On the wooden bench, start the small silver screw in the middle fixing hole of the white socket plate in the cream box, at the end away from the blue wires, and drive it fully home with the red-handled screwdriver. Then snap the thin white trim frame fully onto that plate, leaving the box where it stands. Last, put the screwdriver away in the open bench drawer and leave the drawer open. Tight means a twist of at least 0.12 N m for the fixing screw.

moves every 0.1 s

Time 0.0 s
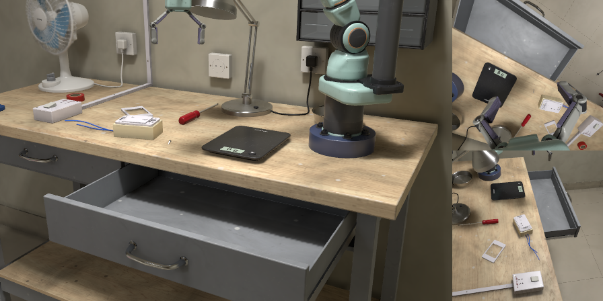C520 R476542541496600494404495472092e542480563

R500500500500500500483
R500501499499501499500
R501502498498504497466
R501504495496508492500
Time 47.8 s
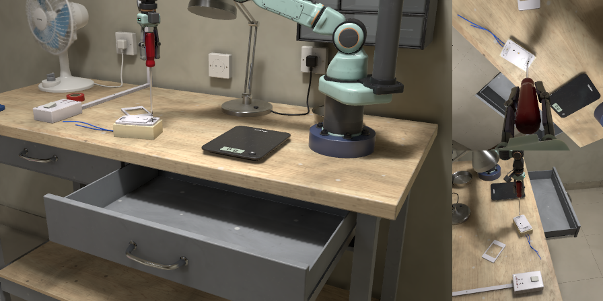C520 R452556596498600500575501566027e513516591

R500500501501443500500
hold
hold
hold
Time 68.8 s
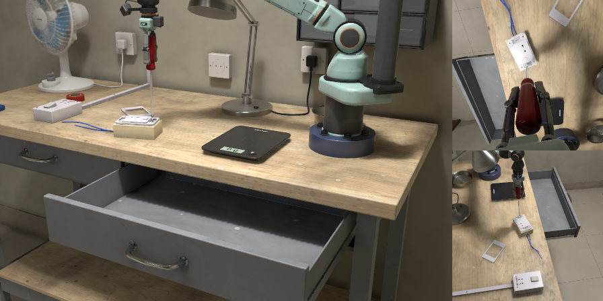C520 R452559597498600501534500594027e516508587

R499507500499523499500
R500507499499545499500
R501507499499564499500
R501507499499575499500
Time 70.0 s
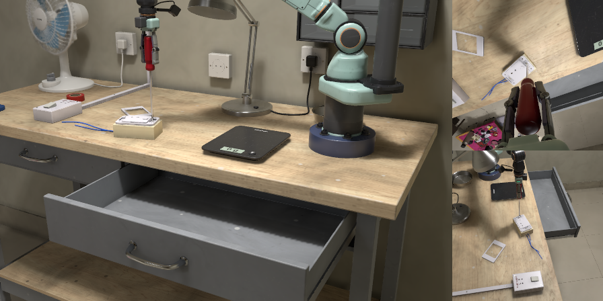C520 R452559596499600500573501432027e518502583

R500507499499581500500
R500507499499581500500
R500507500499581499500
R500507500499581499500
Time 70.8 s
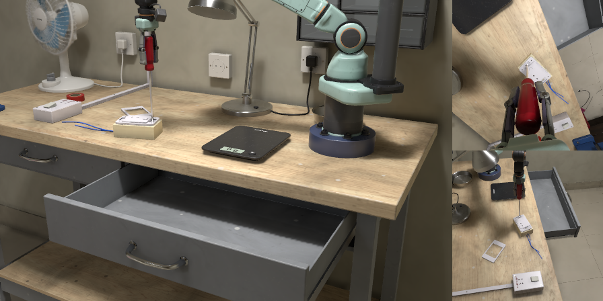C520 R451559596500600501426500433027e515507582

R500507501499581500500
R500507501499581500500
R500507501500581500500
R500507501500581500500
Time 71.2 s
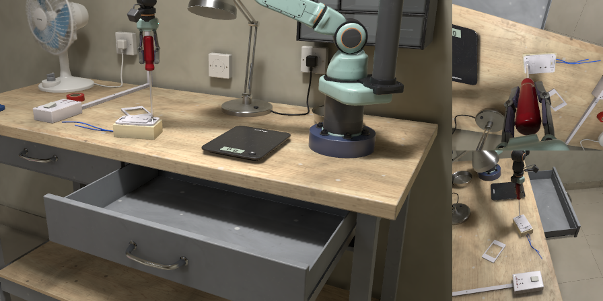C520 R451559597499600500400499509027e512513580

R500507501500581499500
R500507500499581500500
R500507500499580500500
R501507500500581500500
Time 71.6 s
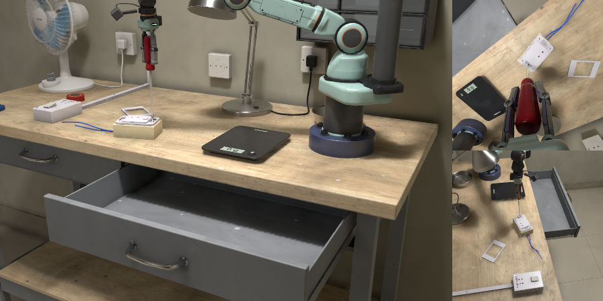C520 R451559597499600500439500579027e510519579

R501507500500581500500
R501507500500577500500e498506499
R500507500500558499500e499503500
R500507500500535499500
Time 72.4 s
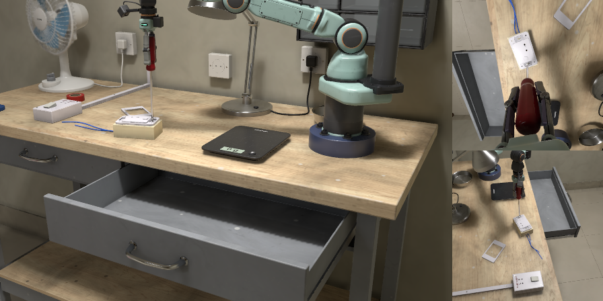C520 R452559597499600500526501597027e509520579

R500508500501489499500
R500507500501479500500
R501504500501479500500
R502499499501484501500
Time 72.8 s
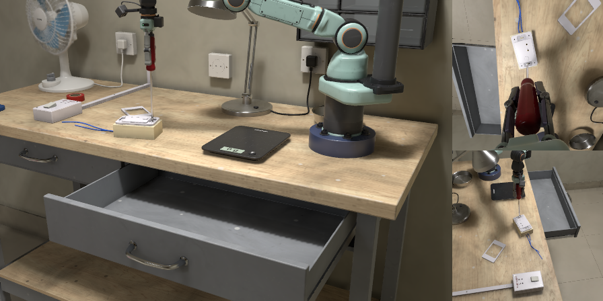C520 R452559597499600500512500599027e509519578

R502496499501483501500
R501494499501475500500
R500493499501458500500
R499494500501442500500
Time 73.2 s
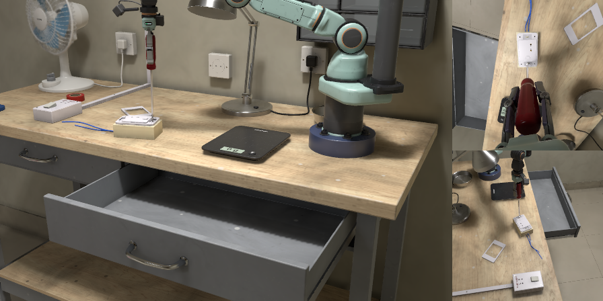C520 R452558597498600501489499599027e510517578

R499497500501430500500
R499498500501424500500
R499499500501421500500
R499499500501420500500
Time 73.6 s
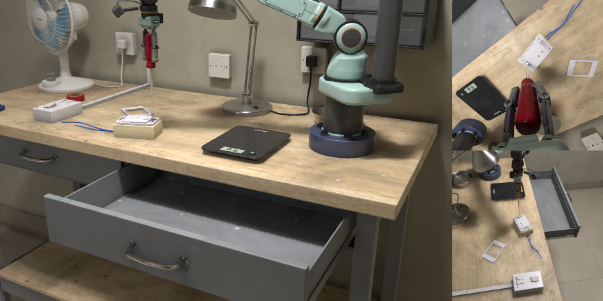C520 R452558597498600501424498565027e513511580

R499499500501420500500
R499499500501420500500
R499500499501421500500
R500500499501421500500
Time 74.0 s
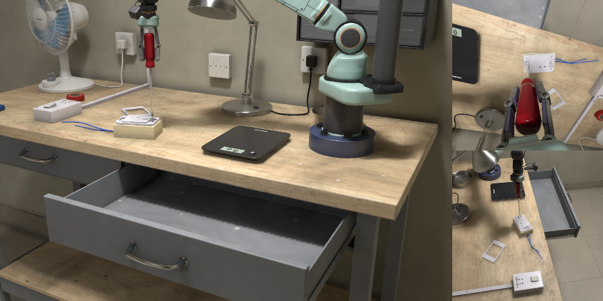C520 R452558597498600500401498488027e516505582

R500500499501421500500
R500500499501420500500
R500499499502420500500
R501500499502420500500
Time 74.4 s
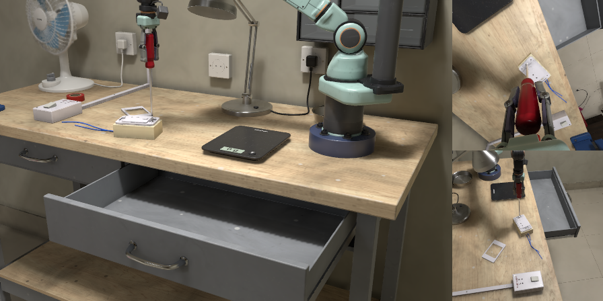C520 R452558596498600500442499418027e518502583

R501499499502420500500
R501500499501421499500
R501499499501421499500
R501500499501421499500
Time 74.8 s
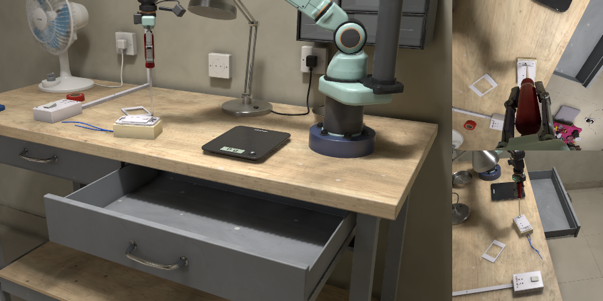C520 R452558596498600500521500402027e519501584

R501500499502420500500
R501500500502420500500
R501500500501420500500
R501500500501420500500
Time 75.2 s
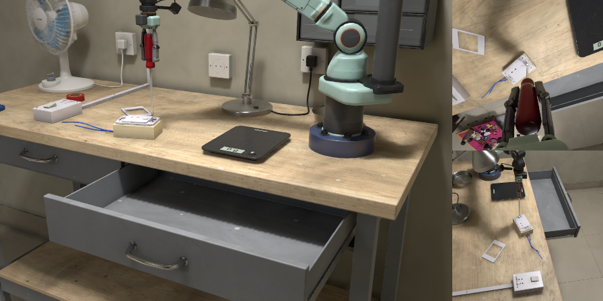C520 R452558596498600500587502450027e518502584

R501500500501420500500
R501500500501420500500
R501499501502420500500
R501500501502421500500
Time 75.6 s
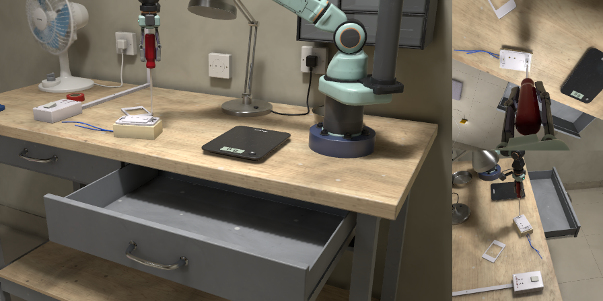C520 R452558596498600500595502531027e517506586

R501500501502421500500
R500500501501424499500
R500500501501443499500
R500500501500466500500
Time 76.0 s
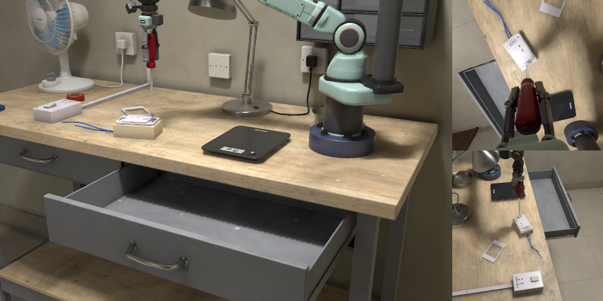C520 R452558596499600500546500589027e514512590

hold
R500500500
hold
hold
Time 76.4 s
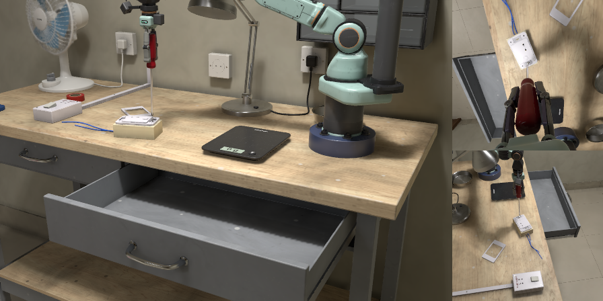C520 R452558596498600500534501594027e514513590

hold
R500501501
R499502501501500500500
R499504501
R499505501
R500505500
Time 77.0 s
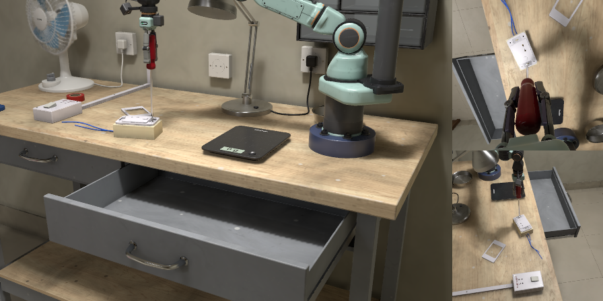C520 R452559597498600501534500594027e514514590

R500505500
R499506500500500499500
R498509501499504498500
R498510501499523498500
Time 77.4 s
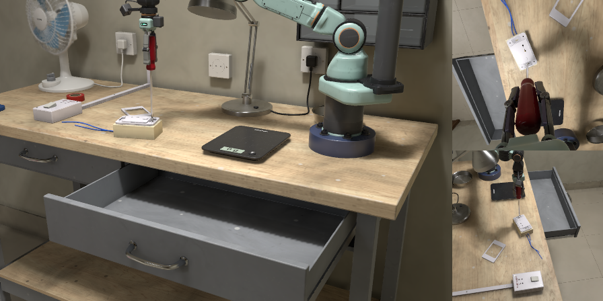C520 R452559597498600501534500594027e513514590

R499510501499546499500
R500510500499565499500
R500510499499575499500
R500510500499579499500
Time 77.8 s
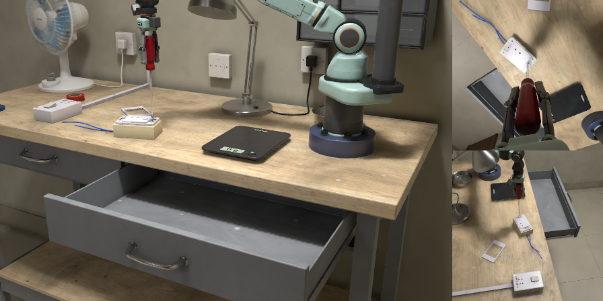C520 R452559597499600500577501564027e515510588

R500510500499580499500
R500510500499581499500
R500510499500581499500
R501510499500581499500
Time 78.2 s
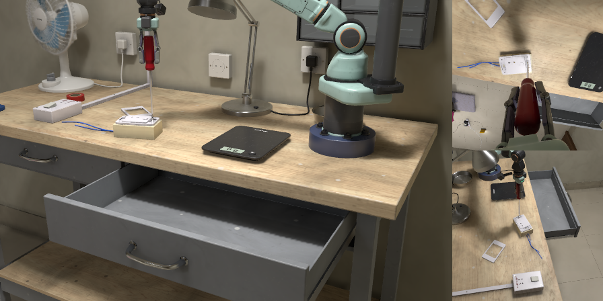C520 R451559597499600500599501487027e517506586

R501510499500581499500
R501510500499581500500
R500510499499581500500
R500510499499580500500
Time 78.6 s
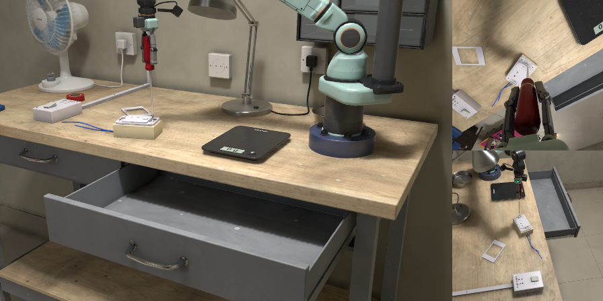C520 R451559596499600501558501418027e518503584

R500510500499580499500
R501510500499581499500
R501510500499581499500
R501510500499581499500
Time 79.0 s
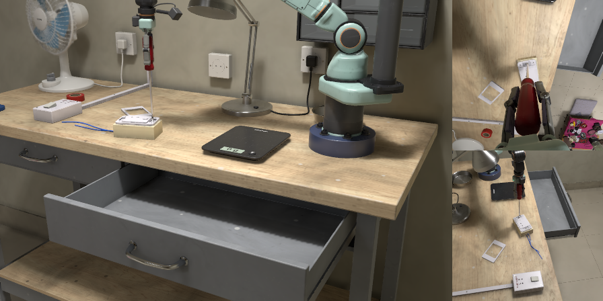C520 R451559597499600501479501402027e518503583

R501510500499581499500
R500510500499581499500
R500510499499581500500
R500510499499581500500
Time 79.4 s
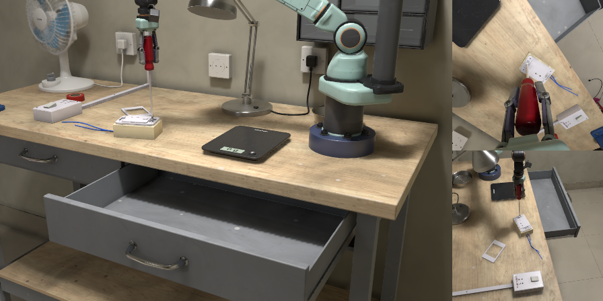C520 R451559597499600501414500449027e516506583

R501509499499580500500
R501509500499580500500
R501509500499581500500e487525494
R501509500499581500500
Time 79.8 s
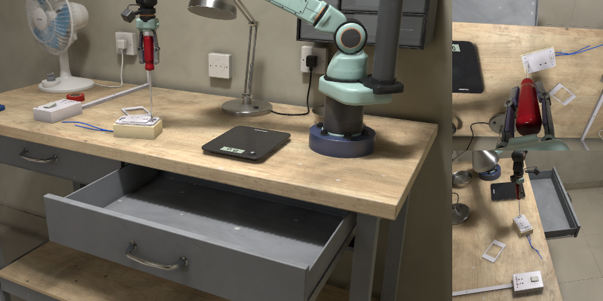C520 R451559597499600501404499529027e514510581

R500509500499581500500
R500509500499581500500
R500509499499581500500
R500509499500581500500
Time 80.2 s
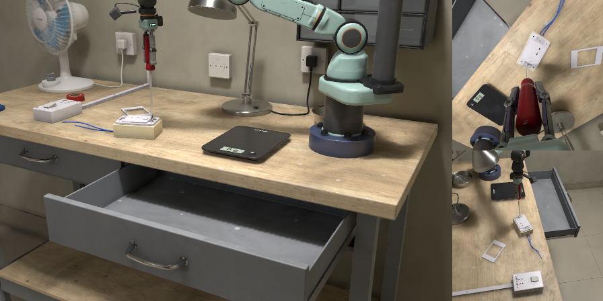C520 R451560597500600500457500590027e510516579

R500509499500577500500
R500509499500557500500
R499509499500535500500
hold
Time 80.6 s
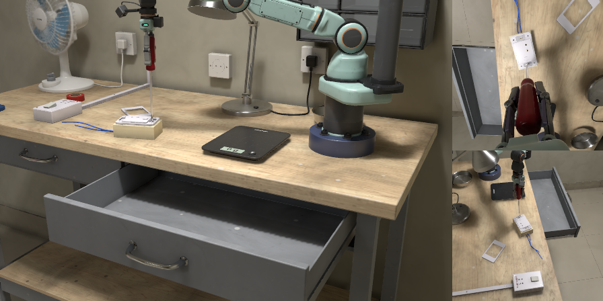C520 R452560597499600500521500598027e509520578

R499509500
hold
hold
R500509500500489499500
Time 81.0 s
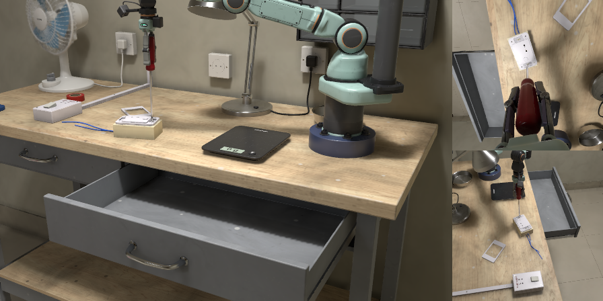C520 R451560597499600500526500597027e509520578

R500508500500479499500
R500504500500478500500
R501500500500483500500
R501497500500483500500
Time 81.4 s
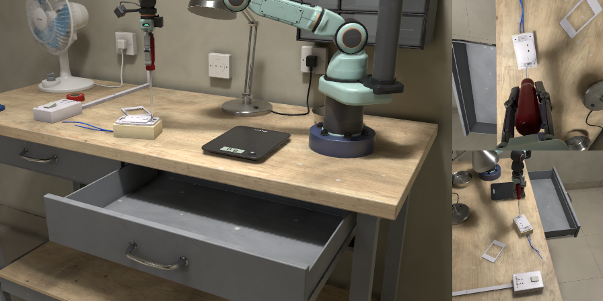C520 R452560597499600500508500600027e509519579

R501495500501476500500
R500494500501459500500e503491500
R500495499501442500500
R499497499501430500500
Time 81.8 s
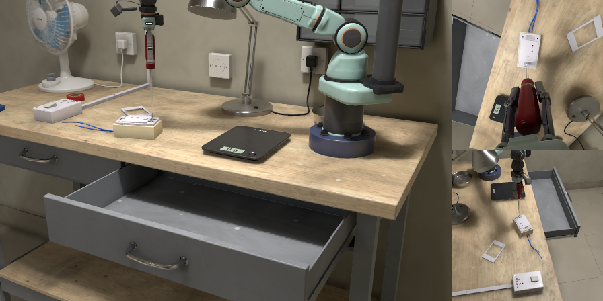C520 R452558597499600501474499596027e510517579

R499498499501423500500
R499498499501421500500
R500499499501420500500
R500499498501420500500
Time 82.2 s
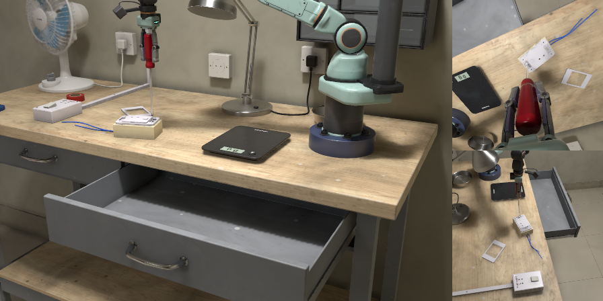C520 R451558597498600501412498548027e513510580

R500500498501421500500
R500499498501421500500
R501500499501421500500
R501500499501420499500
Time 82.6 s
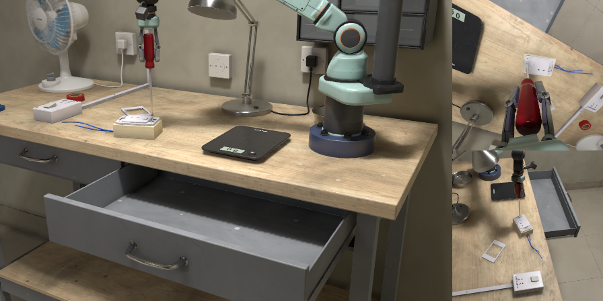C520 R451558596498600501405498468027e517505582

R501500499501420499500
R501499499501420499500
R502499500501420500500
R502500500501421500500
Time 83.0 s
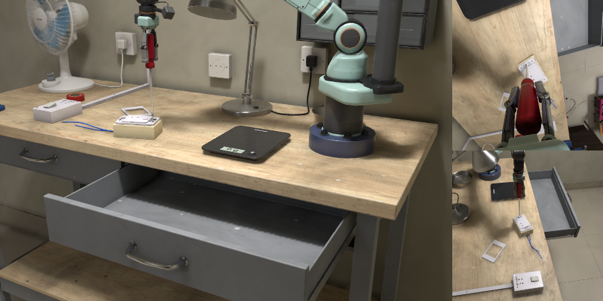C520 R452558596499600500460500408027e519502583

R502500500501421500500
R501500500502421500500
R501500501502420500500
R501500501502420500500
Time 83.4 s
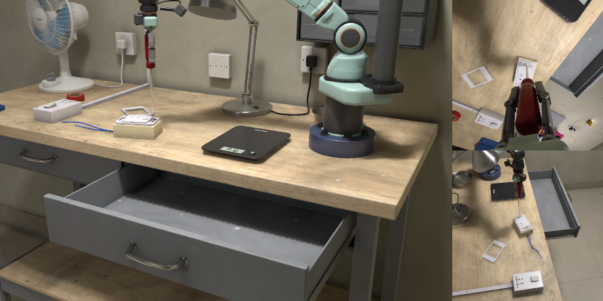C520 R452558596498600501541501409027e519501583

R501500501501420499500
R500500501501420499500
R500499501501420499500
R500499501501420500500
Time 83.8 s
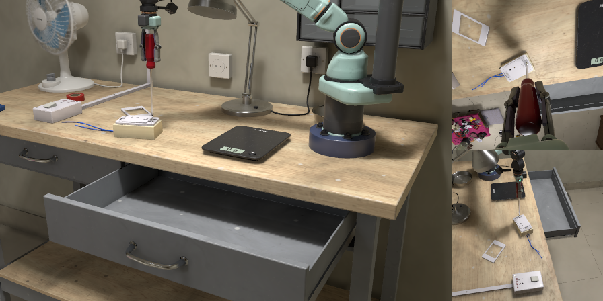C520 R452558597498600500595502469027e518503585

R500500501501421500500
R500500501501421500500
R500500501502421500500
R499500501502420500500
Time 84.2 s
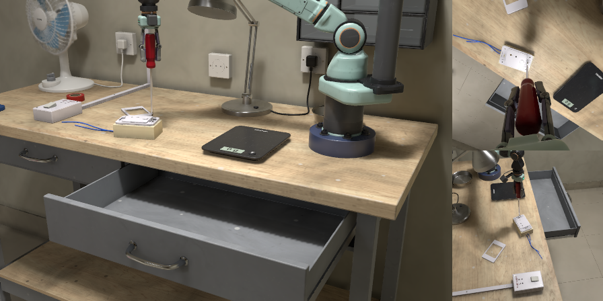C520 R452558597498600500587501549027e516508587

R499500501502424500500
R499500501501443499500
hold
R500500500500485500500
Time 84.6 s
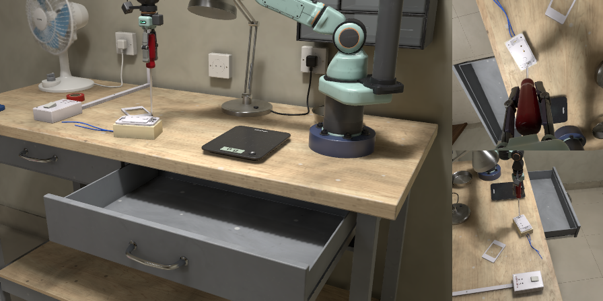C520 R452558597499600501538500593027e514513590

hold
hold
hold
R500499500
hold
